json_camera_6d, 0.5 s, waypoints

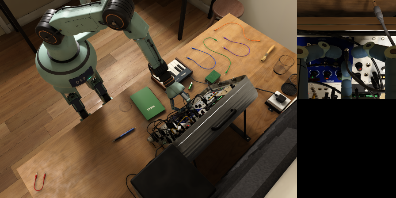R 196 48 1126, 58 81 10, 81 -56 -20, 20, tips 0 -18 133, 15 9 133, -16 9 133. Base. Camera 1099, -3 -50 -87
{"arm": {"position": [0.196, 0.048, 1.126], "rotation": [0.104, -0.198, 0.975, 0.806, -0.557, -0.199], "gripper": 0.020, "thumb": [0.000, -0.018, 0.133], "index": [0.015, 0.009, 0.133], "middle": [-0.016, 0.009, 0.133]}, "base": [0.000, 0.000, 0.000]}

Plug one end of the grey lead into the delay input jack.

{"arm": {"position": [0.196, 0.048, 1.126], "rotation": [0.104, -0.197, 0.975, 0.806, -0.558, -0.199], "gripper": 0.005, "thumb": [0.000, -0.010, 0.133], "index": [0.007, 0.004, 0.133], "middle": [-0.009, 0.005, 0.133]}, "base": [0.000, 0.000, 0.000]}
